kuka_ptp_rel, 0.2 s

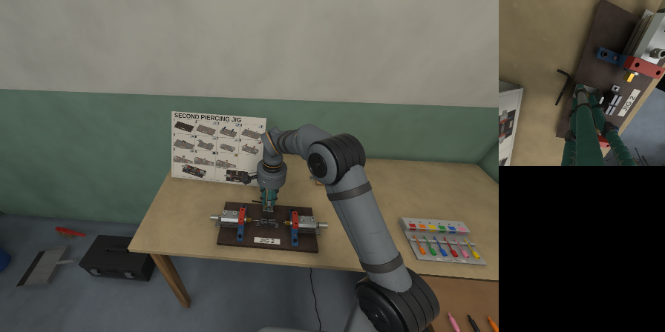R joints 33 -65 44 78 -19 68 42, 567 152 47, 0 0 -100, -48 -88 -1, 26. Torso joints 675. Base. Camera 24 177 717, 75 7 -66, 9 -100 0

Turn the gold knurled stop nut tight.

PTP_REL {A1 1.47, A2 -1.47, A3 0.26, A4 -0.93, A5 0.20, A6 0.45, A7 22.50}
GRIP(0.2)
SET_torso({t1 -1.5})
